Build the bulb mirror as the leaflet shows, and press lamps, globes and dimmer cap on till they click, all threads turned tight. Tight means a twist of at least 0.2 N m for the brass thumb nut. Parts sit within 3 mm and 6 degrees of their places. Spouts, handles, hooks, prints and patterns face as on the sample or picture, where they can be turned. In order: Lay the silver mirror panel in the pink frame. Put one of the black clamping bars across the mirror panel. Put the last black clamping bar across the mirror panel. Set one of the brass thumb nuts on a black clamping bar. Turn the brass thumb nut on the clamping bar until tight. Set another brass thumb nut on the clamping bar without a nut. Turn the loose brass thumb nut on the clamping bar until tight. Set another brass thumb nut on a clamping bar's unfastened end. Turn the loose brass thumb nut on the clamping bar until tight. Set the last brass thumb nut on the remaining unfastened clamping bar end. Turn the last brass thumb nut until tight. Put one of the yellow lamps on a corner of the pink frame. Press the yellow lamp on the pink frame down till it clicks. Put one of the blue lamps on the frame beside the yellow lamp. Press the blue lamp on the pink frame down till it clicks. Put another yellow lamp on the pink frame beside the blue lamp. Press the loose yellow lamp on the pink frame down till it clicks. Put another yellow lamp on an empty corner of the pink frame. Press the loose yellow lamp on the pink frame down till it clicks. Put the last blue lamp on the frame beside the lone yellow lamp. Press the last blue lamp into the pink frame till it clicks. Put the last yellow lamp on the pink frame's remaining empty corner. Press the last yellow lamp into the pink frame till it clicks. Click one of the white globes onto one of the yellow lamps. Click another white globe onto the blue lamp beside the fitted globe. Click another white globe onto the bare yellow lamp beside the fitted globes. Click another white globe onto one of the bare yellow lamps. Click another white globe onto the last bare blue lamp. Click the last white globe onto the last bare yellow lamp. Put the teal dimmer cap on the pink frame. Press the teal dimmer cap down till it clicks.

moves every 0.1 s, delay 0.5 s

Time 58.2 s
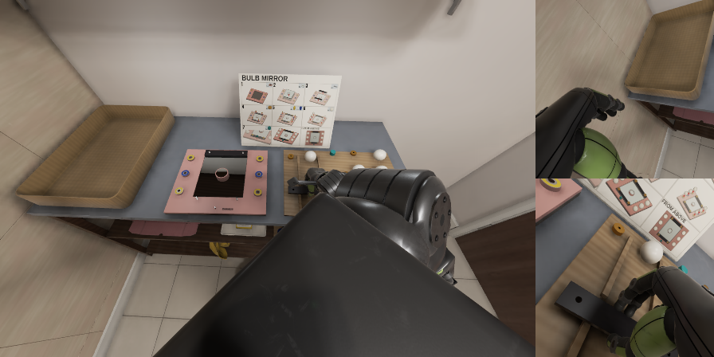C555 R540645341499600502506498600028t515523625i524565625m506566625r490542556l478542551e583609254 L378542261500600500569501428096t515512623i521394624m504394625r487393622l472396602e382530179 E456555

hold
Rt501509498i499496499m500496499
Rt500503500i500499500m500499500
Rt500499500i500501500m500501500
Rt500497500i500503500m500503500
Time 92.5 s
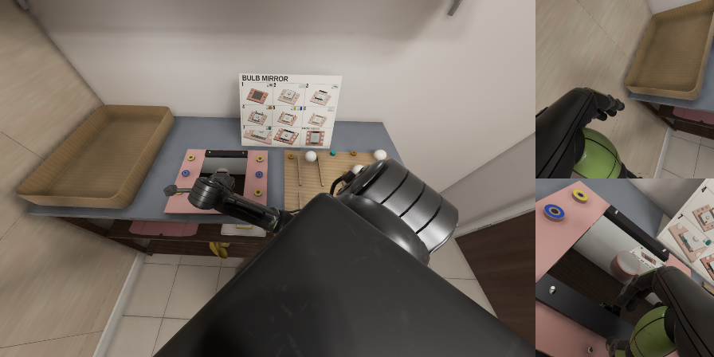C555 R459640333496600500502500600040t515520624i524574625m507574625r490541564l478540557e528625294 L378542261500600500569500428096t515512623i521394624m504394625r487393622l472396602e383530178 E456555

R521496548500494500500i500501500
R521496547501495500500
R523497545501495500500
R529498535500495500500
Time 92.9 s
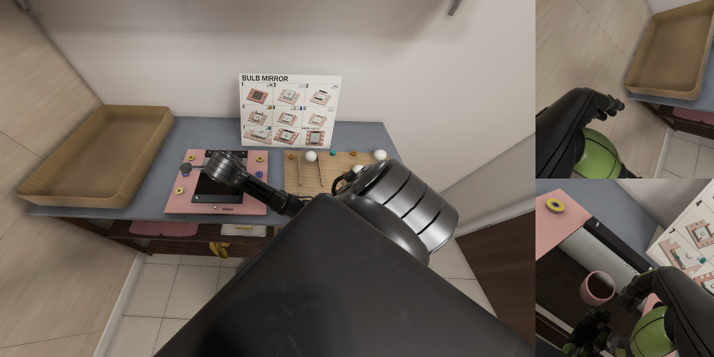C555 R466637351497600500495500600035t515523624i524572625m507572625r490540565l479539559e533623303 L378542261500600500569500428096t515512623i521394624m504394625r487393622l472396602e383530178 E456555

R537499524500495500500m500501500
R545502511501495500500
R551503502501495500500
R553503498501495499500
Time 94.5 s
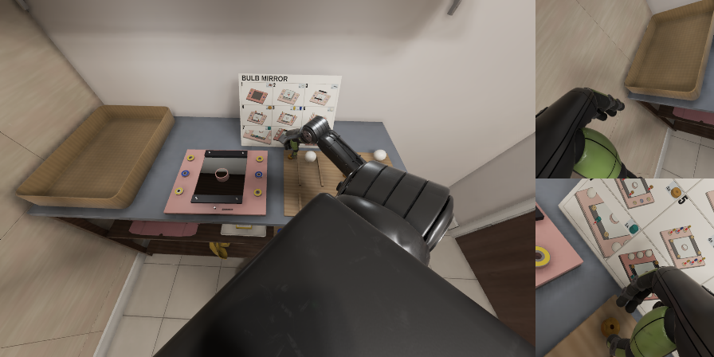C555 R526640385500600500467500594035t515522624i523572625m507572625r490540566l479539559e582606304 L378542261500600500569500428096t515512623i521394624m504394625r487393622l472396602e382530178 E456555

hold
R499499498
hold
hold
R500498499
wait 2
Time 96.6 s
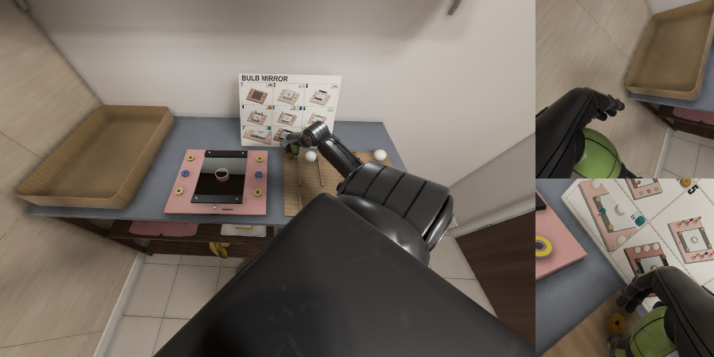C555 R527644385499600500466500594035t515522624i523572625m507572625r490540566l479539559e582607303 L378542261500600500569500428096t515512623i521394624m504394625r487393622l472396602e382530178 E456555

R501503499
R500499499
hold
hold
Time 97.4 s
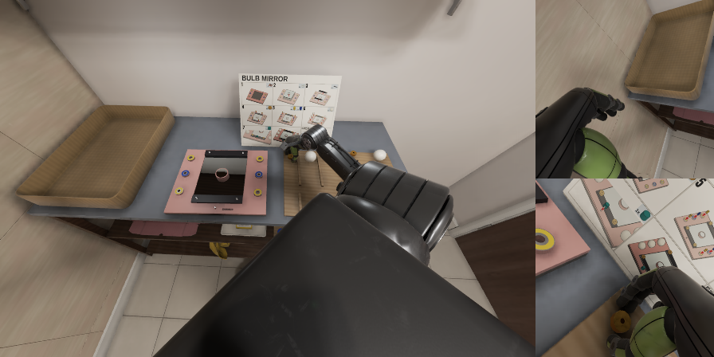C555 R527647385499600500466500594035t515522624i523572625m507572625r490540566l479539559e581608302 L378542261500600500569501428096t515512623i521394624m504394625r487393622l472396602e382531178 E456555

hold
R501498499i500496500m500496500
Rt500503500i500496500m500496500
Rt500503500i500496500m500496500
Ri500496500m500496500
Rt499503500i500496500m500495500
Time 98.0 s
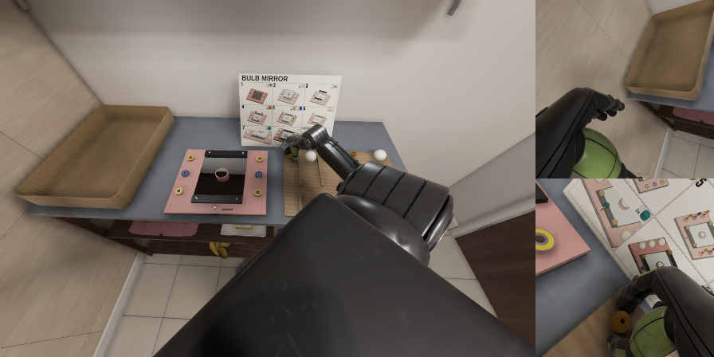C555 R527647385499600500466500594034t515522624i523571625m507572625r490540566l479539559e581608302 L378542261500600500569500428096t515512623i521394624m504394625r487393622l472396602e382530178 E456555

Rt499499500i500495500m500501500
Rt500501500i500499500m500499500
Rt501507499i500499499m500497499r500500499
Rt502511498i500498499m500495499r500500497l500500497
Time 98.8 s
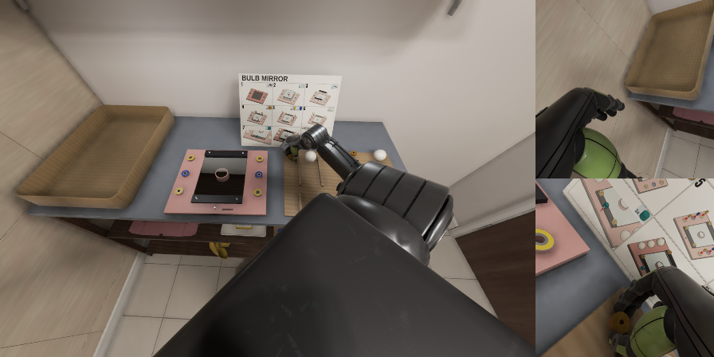C555 R527647385499600500466500594023t515526624i524563626m507565625r490540566l479539559e581608302 L378542261500600500569500428096t515512623i521394624m504394625r487393622l472396602e382530178 E456555

Rt500508498r500500497l500500498
R499498500i499495499m500496499r500500497l500500498
R496495500501498500500t501508498l500501498
R492490500501496500500r500501497l500501498
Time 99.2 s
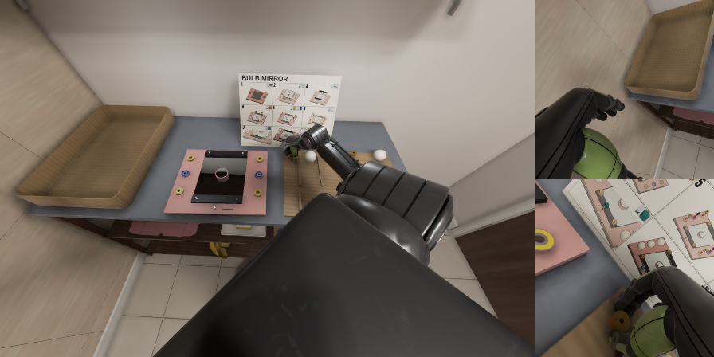C555 R527647385499600500466500594021t516528624i524564625m506564625r490540563l479539556e581608302 L378542261500600500569500428096t515512623i521394624m504394625r487393622l472396602e382530178 E456555

R481483500500491500500
R470477501500486500500
R463474502500483500500r499501499l500501499
R459474503500481500500
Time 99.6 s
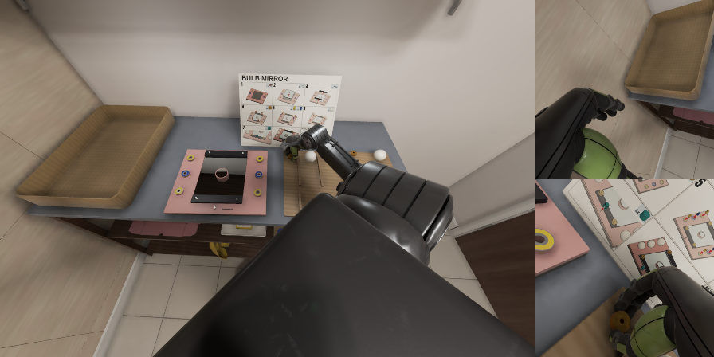C555 R526647385499600500466500594020t515528624i524563625m506564625r490540560l479539554e581608302 L378542261500600500569500428096t515512623i521394624m504394625r487393622l472396602e382530178 E456555

R457478503500480500500t501510498m500495499r499501499
R455482502500481500500t501511497i499494498m500495498r500502499l500501500
R454487501500481501500t501512497m500494498
R453490501501481501500
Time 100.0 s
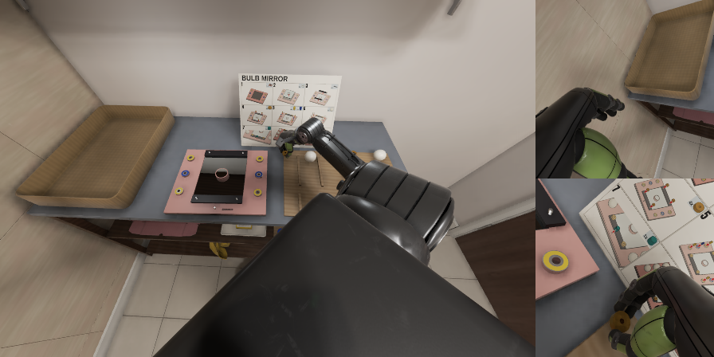C555 R518641385500600500454500589020t515528624i523563625m506564625r491541557l479540552e580605308 L378542261500600500569501428096t515512623i521394624m504394625r487393622l472396602e382530178 E456555

R452493502501480501500
R452495502500480501500
R452499502500481500500
R452501501501481500500
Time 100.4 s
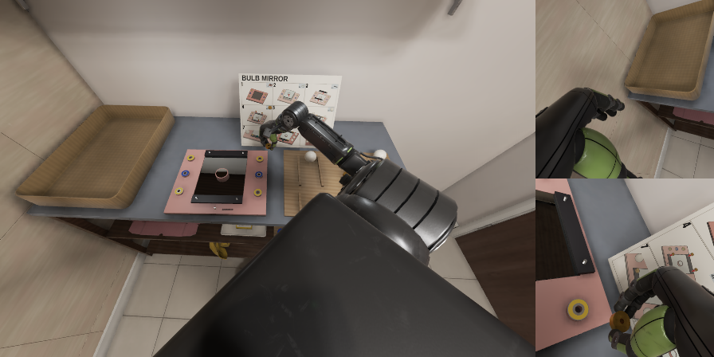C555 R499632386501600500430501571020t515529624i523563625m506564625r490542556l478541551e572601322 L378542261499600500569500428096t515512623i521394624m504394625r487393622l472396602e382530178 E456555

R452502501501481501500
R452503501501481501500
R453503501501481500500
R455503501500482500500
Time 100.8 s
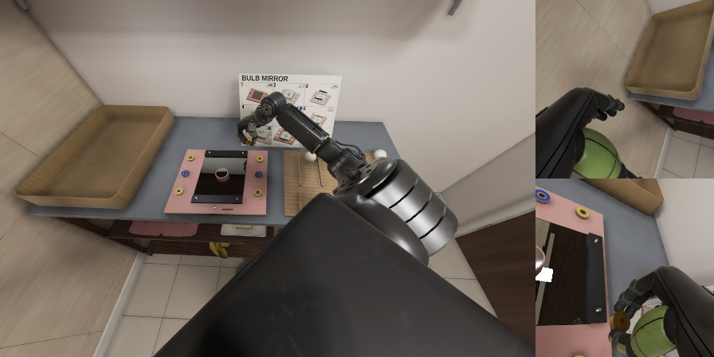C555 R479629388500600500412500547020t515529624i523563625m506563625r490543556l478542551e556600331 L378542261500600500569500428096t515512623i521394624m504394625r487393622l472396602e383530178 E456555

R460505501500485500500
R467507501501488500500
R480505500501492501500
R491502499
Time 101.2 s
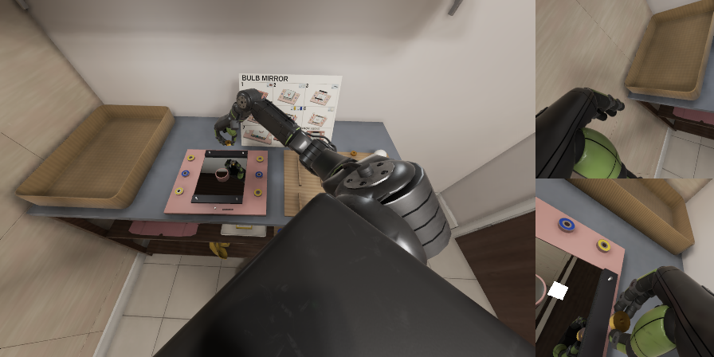C555 R457631389500600500402500520020t515529624i523563625m506563625r490543556l478542551e535596337 L378542261500600500569500428096t515512623i521394624m504394625r487393622l472396602e383530178 E456555

R499501500
R501500500500500500500
hold
hold
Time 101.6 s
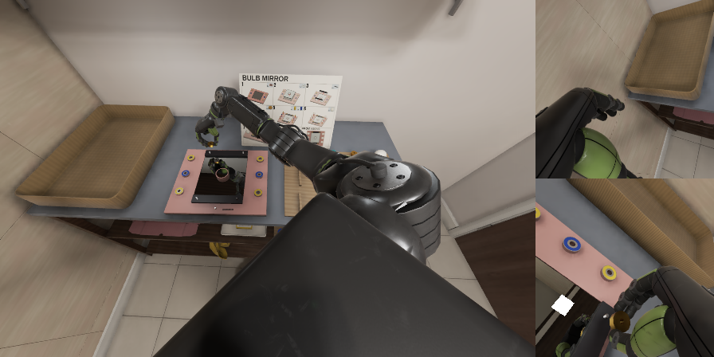C555 R439634390500600500400500496020t515529624i523563625m506563625r490543556l478542551e514587339 L378542261500600500569500428096t515512623i521394624m504394625r487393622l472396602e383530177 E456555

hold
hold
hold
hold
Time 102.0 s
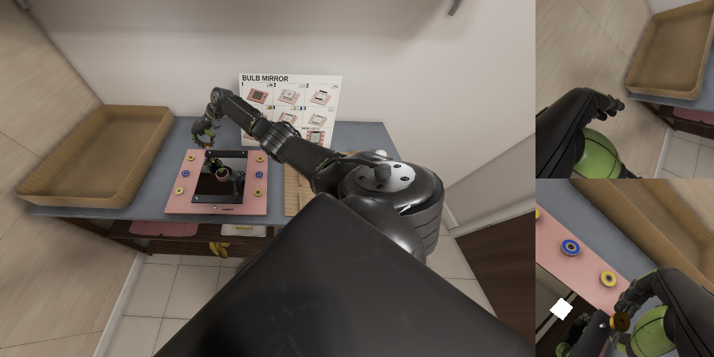C555 R436635390500600500400500493020t515529624i523563625m506563625r490543556l478542551e509584339 L378542261500600500569501428096t515512623i521394624m504394625r487393622l472396602e383530177 E456555

R503499500
hold
hold
R502498499
hold
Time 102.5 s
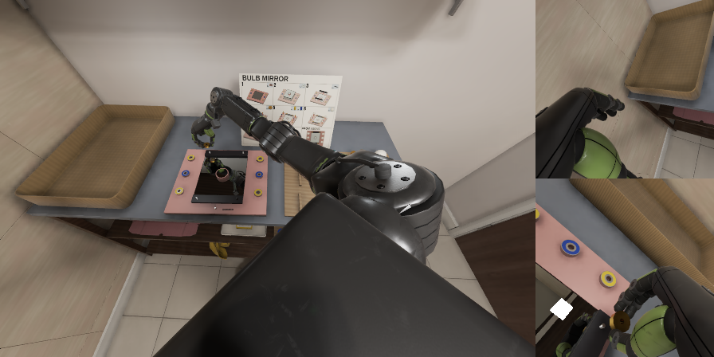C555 R436635390500600500400500493020t515529624i523563625m506563625r490543556l478542551e509584339 L378542261500600500569500428096t515512623i521394624m504394625r487393622l472396602e383530177 E456555

hold
R501501498
R501505496
R501509495
R502511495
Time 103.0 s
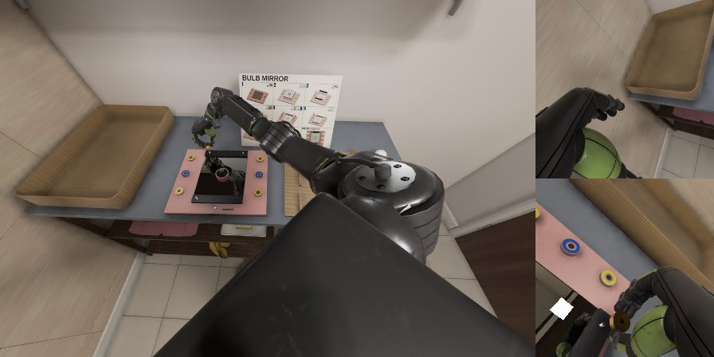C555 R437635391500600500400500493020t515529624i523563625m506563625r490543556l478542551e510584339 L378542261500600500569500428096t515512623i521394624m504394625r487393622l472396602e383530177 E456555

R502510497
R501507498
R501504498
R501503499
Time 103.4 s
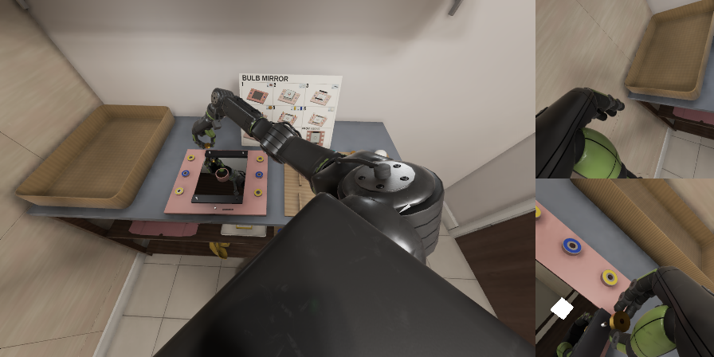C555 R437636390500600500400500493020t515529624i523563625m506563625r490543556l478542551e510585339 L378542261500600500569500428096t515512623i521394624m504394625r487393622l472396602e383530177 E456555

hold
hold
R502499499500508500500
R501499499500517499500
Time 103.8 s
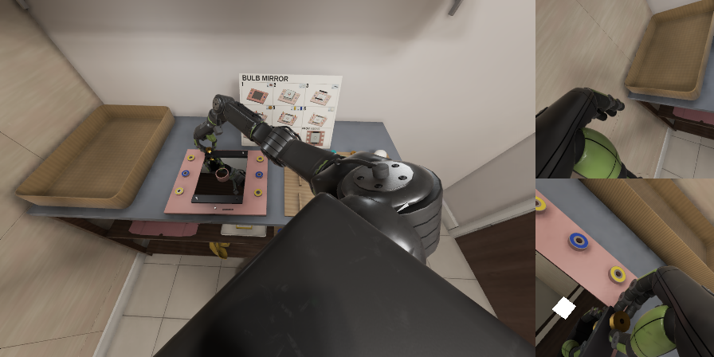C555 R437641389500600500400500493020t515529624i523563625m506563625r490543556l478542551e510587338 L378542261500600500569500428096t515512623i521394624m504394625r487393622l472396602e383530177 E456555

R501499499500530500500e511529484
R501499499500541500500t501509498i500495499m500496498e507535476
R502499500500540500500t500504499i500498499m500498499
R501499500500532500500t500499500i500501500m500501500
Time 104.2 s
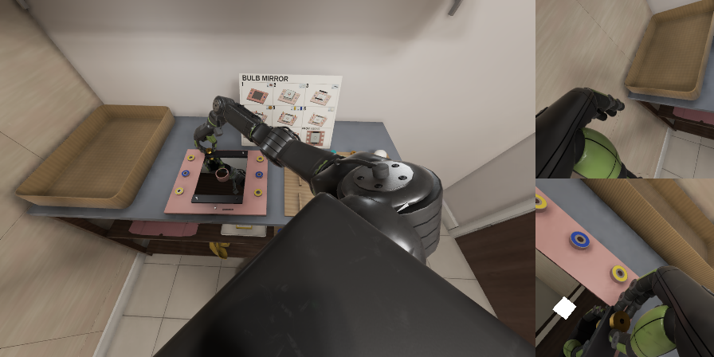C555 R437642389500600500400500493020t515529624i523563625m506563625r490543556l478542551e510587337 L378542261500600500569500428096t515512623i521394624m504394625r487393622l472396602e383530178 E456555

R501499500500519500500t501497500i499503500m500502500
Rt501495500i499505500m500504500
Rt501493500i500508500m500508500r500500503l500500502
R501499499t500495500m500506500r500500504l501498505
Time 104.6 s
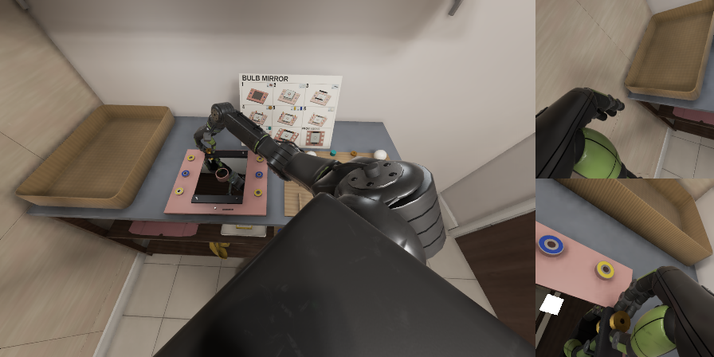C555 R437642389500600500406500535020t514529624i523563625m506564625r490543556l478542551e515598331 L378542261500600500569500428096t515512623i521394624m504394625r487393622l472396602e383530177 E456555

Rr500499504l500499503
R503499503t500501500i500499500m500499500r500498506l501498505
R508501514i500499500r500497504
R506501517500499500500r500498503
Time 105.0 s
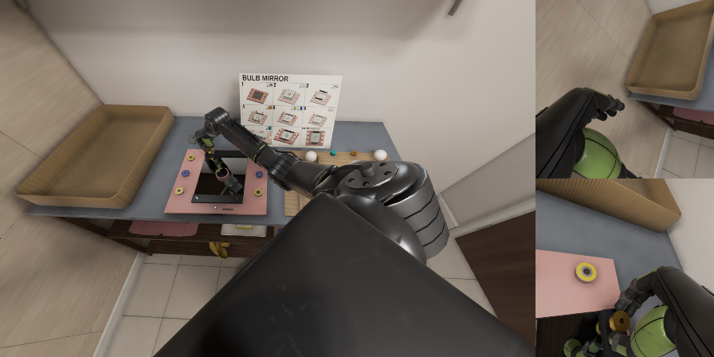C555 R437641389500600500421500562026t515526624i523566625m506566625r490543556l478542551e515602328 L378542261500600500569500428096t515512623i521394624m504394625r487393622l472396602e383530178 E456555

R493500504r500500502l500500502
R483499487500499500500r500500502
R485498476501499500500l500500501
R494498474500499501500t504504500
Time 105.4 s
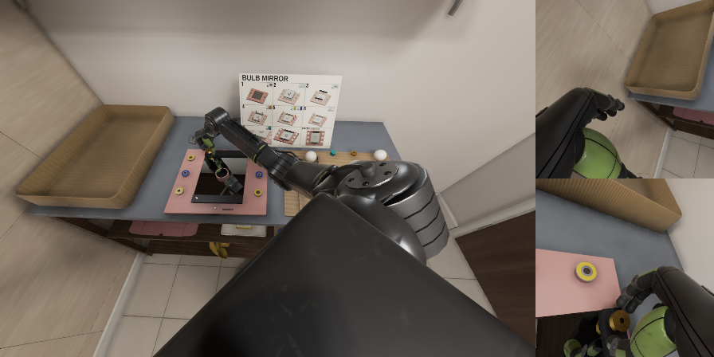C555 R437642389500600500421500562036t515521624i523572625m506572625r490542561l478540555e515602328 L378542261500600500569500428096t515512623i521394624m504394625r487393622l472396602e383530178 E456555

R508498483500499501500t504505500
R520499499500499500500t501502500
R523500514500499500500
R519500523500499500500t500499500
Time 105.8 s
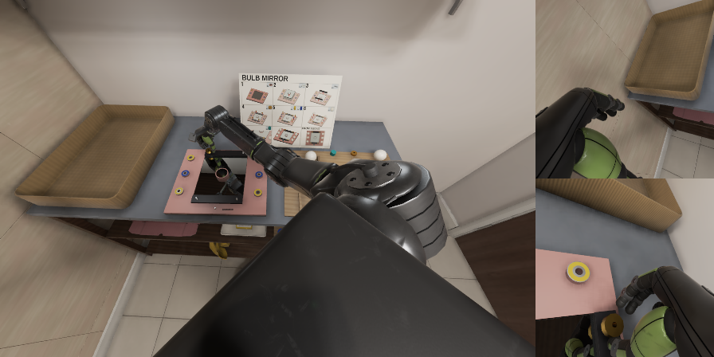C555 R435642391501600500420501561037t511520624i523571625m506571625r490540565l478539559e512600329 L378542261500600500569500428096t515512623i521394624m504394625r487393622l472396602e383530177 E456555

R507500524i500499500
R495500516500499500500i499495499
R482498500i500498500
R479498486500499500500
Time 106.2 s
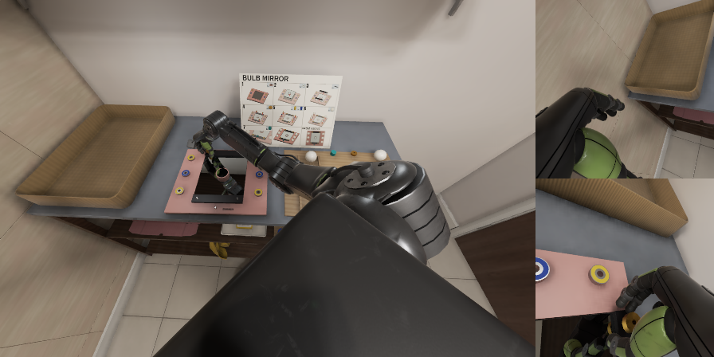C555 R437642385500600501419500559034t515523624i523571625m506573626r490540566l478539559e517604327 L378542261500600500569500428096t515512623i521394624m504394625r487393622l472396602e383530178 E456555

R486498476
R496499474500499500500t504504500
R509499484500499500500t503506500
R520499499t501502500
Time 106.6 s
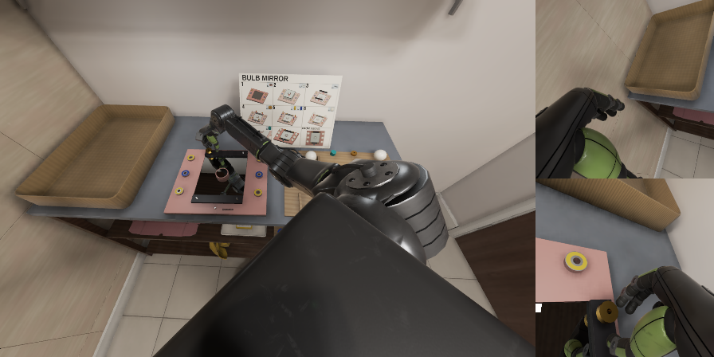C555 R439642394500600500418500558034t515523624i524571625m506571625r490540566l478539559e515600330 L378542261500600500569500428096t515512623i521394624m504394625r487393622l472396602e383530177 E456555

R522499514500499500500
R518500524t500499500
R507500524500499500500m500494498
R495500516m500498499
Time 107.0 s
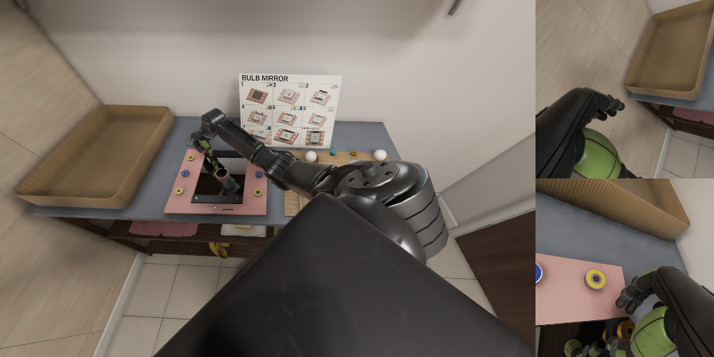C555 R434642386500600500417500556035t515521624i524570625m506571625r490540566l478539559e513602327 L378542261500600500569500428096t515512623i521394624m504394625r487393622l472396602e383530178 E456555

R482498500500499500500
R480498486m500501501
R487498476500499500500
R497499474t504504500
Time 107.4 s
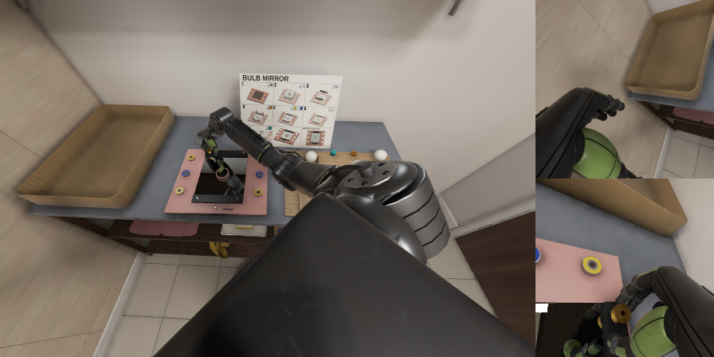C555 R440642390500600501417500555035t515523624i525574626m506572626r490540566l478539559e518602329 L378542261500600500569500428096t515512623i521394624m504394625r487393622l472396602e383530178 E456555

R510499483500499501500t504505500
R520499499t501502500
R521499516500499500500
R516500525t499500500
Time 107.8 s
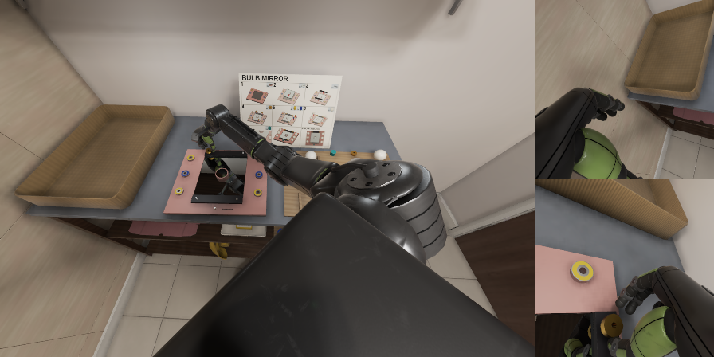C555 R435642391501600500416501554036t511519624i524570625m506570625r490540566l478539559e512599330 L378542261500600500569500428096t515512623i521394624m504394625r487393622l472396602e383530177 E456555

R506500525m499494498
R494500516500499500500
R483498498m500499500
R481498485500499500500
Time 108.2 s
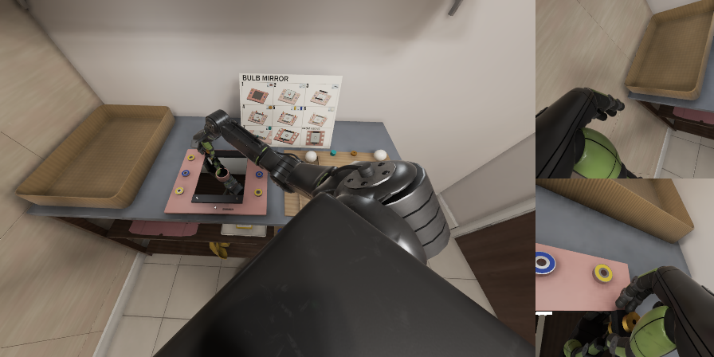C555 R437642385500600501415499553034t516523625i524570625m507574626r490540566l478539559e518604327 L378542261500600500569500428096t515512623i521394624m504394625r487393622l472396602e383530178 E456555

R488498476
R497498474500499500500t505503500
R510499484t505505500
R520500500500499500500t501501500
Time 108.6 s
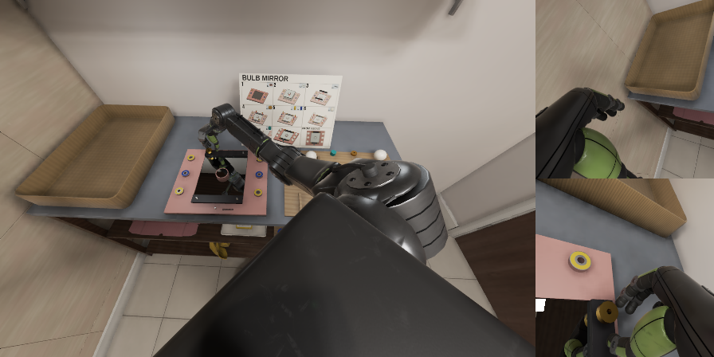C555 R439642394500600500414500552033t515523625i524571625m506570625r490540566l478539559e515599331 L378542261500600500569500428096t515512623i521394624m504394625r487393622l472396602e383530177 E456555

R521500516
R516500525500499500500
R505500525m499494498
R494500516500499500500m500498499
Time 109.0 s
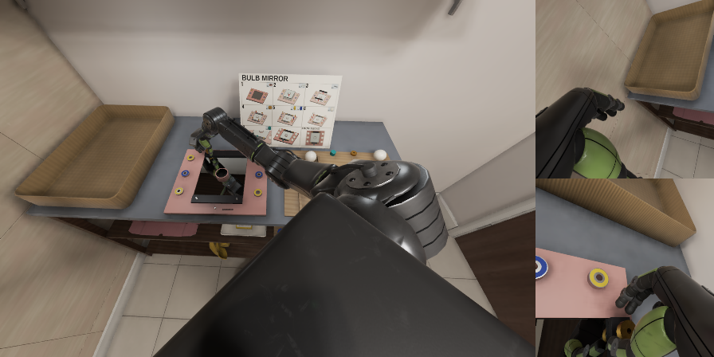C555 R434642386500600500413500550034t514522625i524570625m506570626r490540566l478539559e514602328 L378542261500600500569500428096t515512623i521394624m504394625r487393622l472396602e383530178 E456555

R483498498
R482498484m500501500
R488498475500499500500
R498498474
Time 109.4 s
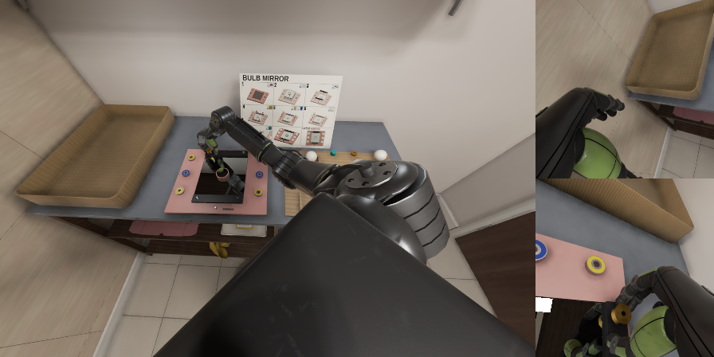C555 R440642390500600500413500548035t515523625i525574626m507572626r490540566l478539559e518601330 L378542261500600500569500428096t515512623i521394624m504394625r487393622l472396602e383530178 E456555

R511498485500499500500t504505499
R520499501t501501499
R521500517500499500500
R515500526500499500500t499499500
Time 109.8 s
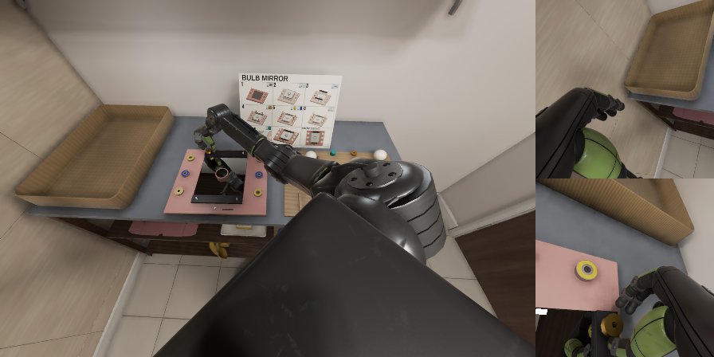C555 R435642391501600500412500548036t511520625i524570625m506570625r490540566l478539559e512598330 L378542261500600500569500428096t515512623i521394624m504394625r487393622l472396602e383530177 E456555

R504500525m499494499
R493500516500499500500
R482498498
R482498483
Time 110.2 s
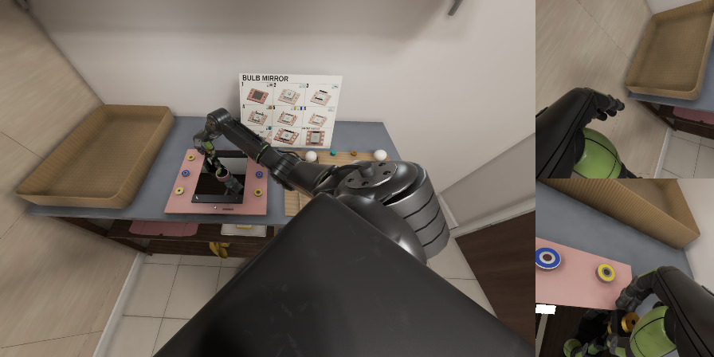C555 R438642385500600500411500546034t516523624i524570625m507574626r490540566l478539559e518603329 L378542261500600500569501428096t515512623i521394624m504394625r487393622l472396602e383530178 E456555

R490498473500499500500m500501500
R500498473t505504500
R512499486
R520500502500499500500
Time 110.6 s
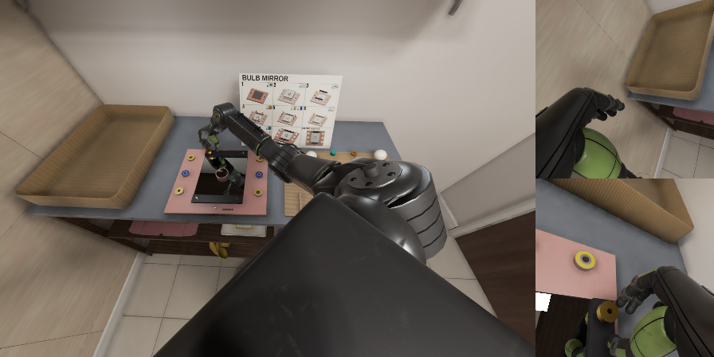C555 R439642394500600500410500544034t515522624i524571625m506570625r490540566l478539559e514597332 L378542261500600500569500428096t515512623i521394624m504394625r487393622l472396602e383530177 E456555

R519499518t499500500
R513500526500499500500t499500500m500496499
R503500525m500494499
R492499515500499500500m500498500
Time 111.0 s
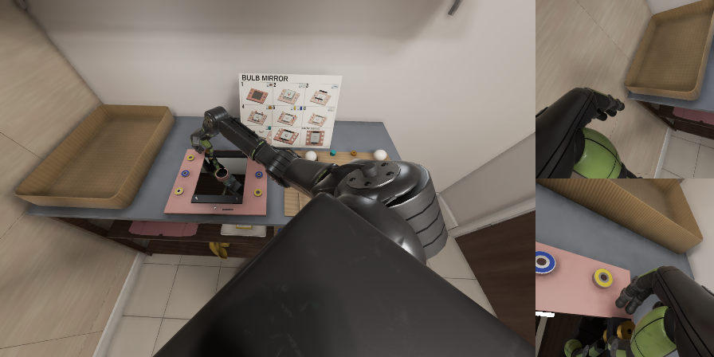C555 R434642385500600500410500543034t514522624i524570625m506571625r490540566l478539559e514601329 L378542261500600500569500428096t515512623i521394624m504394625r487393622l472396602e383530178 E456555

R483498496
R483498482m500501500
R491498474501499500500
R500498474t505503500
